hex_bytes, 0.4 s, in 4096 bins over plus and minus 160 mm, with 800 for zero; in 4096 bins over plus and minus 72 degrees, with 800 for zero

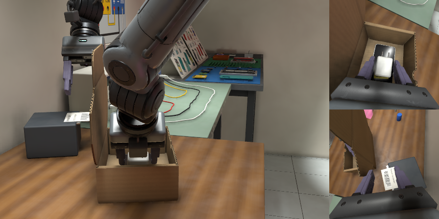R -184 165 815, 5 81 -58, -100 0 -8, 57. L -53 277 686, -5 76 64, 100 0 8, 53. Base. Camera 312, 0 26 97, 100 0 0

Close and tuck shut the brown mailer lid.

80080080080080080064B8D18056FE8008007F570B800800800
